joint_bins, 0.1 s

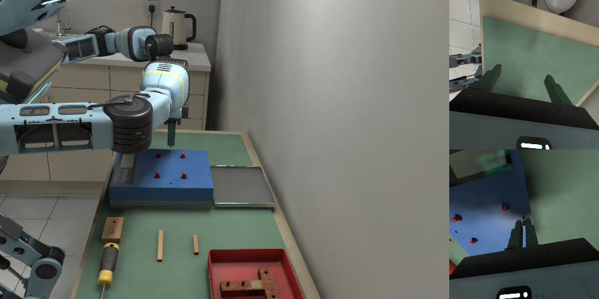R joints 120 -4 -82 73 -93 97 -102, 498 94 918, -1 1 -100, 1 100 1, 8. L joints 124 64 -83 115 -85 98 -39, 459 319 940, 1 0 -100, 100 -1 1, 90. Torso joints 357. Base. Camera 468 -926 1393, 17 88 -43, 99 -14 9

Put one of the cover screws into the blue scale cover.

127 128 127 128 127 127 128 0 128 128 128 128 128 128 128 209 128 128 128 128
